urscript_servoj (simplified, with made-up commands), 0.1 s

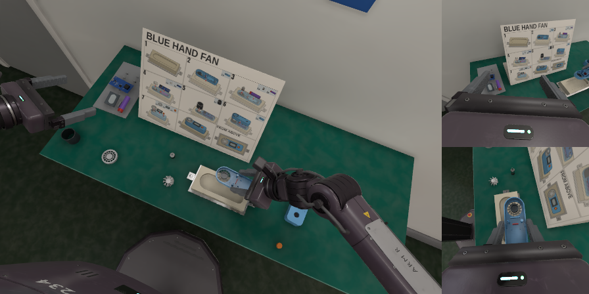R joints 65 62 -88 111 -46 7 -131, 424 -111 103, 5 61 -79, 100 -9 -1, 47. L joints -37 33 53 138 -63 -6 -119, 418 330 267, 81 -34 -48, -39 -92 -2, 110. Torso joints 731. Base. Camera 227 -88 776, 38 9 -92, 38 -92 6
right: servoj([1.1397, 1.0848, -1.5359, 1.9427, -0.8045, 0.1239, -2.2834])
right: rq_move(145)
left: servoj([-0.6381, 0.5779, 0.9211, 2.4045, -1.0942, -0.1052, -2.0808])
left: rq_move(0)
set_torso([0.731])
set_base([0.000, 0.000, 0.0000])

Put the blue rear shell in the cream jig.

right: servoj([1.1252, 1.0017, -1.5489, 1.9362, -0.8087, 0.0904, -2.2984])
right: rq_move(153)
left: servoj([-0.6387, 0.5771, 0.9222, 2.4059, -1.0945, -0.1048, -2.0807])
set_base([0.000, 0.000, -0.0001])
